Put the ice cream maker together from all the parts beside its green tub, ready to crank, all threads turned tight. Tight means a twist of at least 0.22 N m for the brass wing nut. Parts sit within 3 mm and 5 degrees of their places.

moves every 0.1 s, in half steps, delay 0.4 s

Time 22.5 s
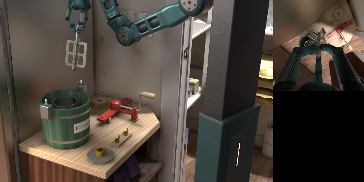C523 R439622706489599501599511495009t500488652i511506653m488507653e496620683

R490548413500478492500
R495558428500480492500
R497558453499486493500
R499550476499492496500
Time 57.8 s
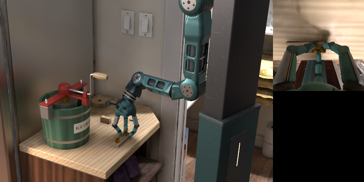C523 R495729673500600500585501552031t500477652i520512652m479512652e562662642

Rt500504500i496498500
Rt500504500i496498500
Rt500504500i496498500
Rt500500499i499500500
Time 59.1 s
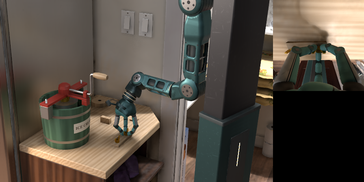C523 R495729673500600499585501552014t500487651i512507651m484509650e562662642

R498448507504498504500
R495436515507498510500t500505498i493495496m505497498
R488422531511500520500i493495496
R481412545515498527500i493495496
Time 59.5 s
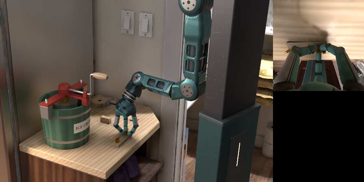C523 R495728673500600499585501552014t500487651i512507651m484509651e562662642

R480410554517496533500t500507497i492494496
R477412560519496532500t500508496i491494495m507496496
R472414561517496527500t500509496i489493494m509495495
R468416563515494522500i489492493
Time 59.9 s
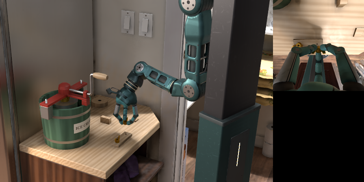C523 R493714676491600504585505553014t500486652i512507651m484509651e563662640

R461416561511494515500i489492493
R454416556508494506500t500507497i491493495m507496497
R449412545504492499500t500505497i493495496m505497498
R445408532502492496500t500506497i493495496
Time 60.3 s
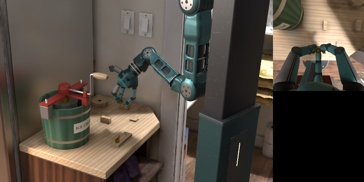C523 R488695689469594516581517557014t500486652i512507651m484509651e561662641

R434412518496492490500i493494496
R423422506492494483500i493494496
R415446491488494476500i493494496
R409470478484494471500i493494496
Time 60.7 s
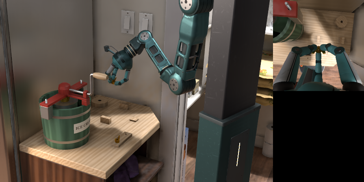C523 R478676701462590520576518562014t500486652i512507651m484509651e549661656

R412494470483496467500i493494496
R420508468484498468500t500507497i492493496m507496497
R439522472487498474500t500508496i491493494m508495495
R457530480489498483500t500509496i489492494m510494495
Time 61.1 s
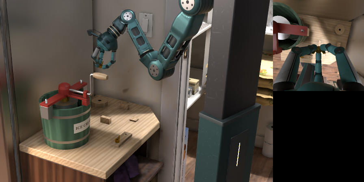C523 R463660703473595514575512565014t500486652i512507651m484509651e528651673

R479528489495500491500i489492493
R494522497499500499500i490492494
R500514500t500507497i492493495m507496497
Rt500505497i494494496m505497497
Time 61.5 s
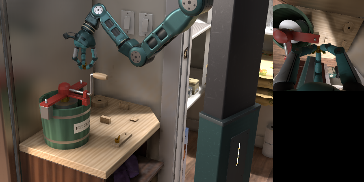C523 R446661696496600501575502566014t500486652i512507652m484509651e510639676

Ri494494496
Ri494494496
Ri494494496
Ri494494496
